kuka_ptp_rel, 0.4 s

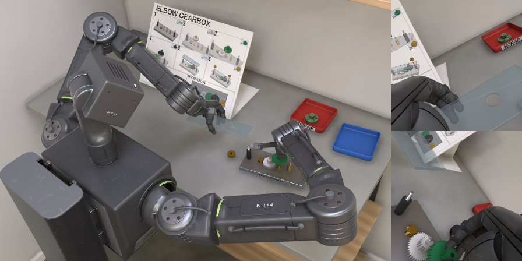R joints 114 62 -120 120 77 -42 30, 497 -185 922, 3 1 -100, 82 57 3, 8, tips 13 28 104, 20 50 105, 6 48 105, -9 35 47, -18 35 43. L joints 123 23 -119 126 66 -68 128, 460 20 953, 6 -22 -97, -97 -26 0, 35, tips 13 -12 104, 20 -64 105, 6 -56 105, -9 -36 47, -18 -35 43. Torso joints 642. Base. Camera -303 -671 1909, 51 52 -69, 66 -75 -8

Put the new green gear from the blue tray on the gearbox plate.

R: PTP_REL {A1 -1.21, A2 -0.11, A3 -0.26, A4 -0.17, A5 -1.55, A6 0.84, A7 0.67}
R: GRIP(0.0)
L: GRIP(20.3)
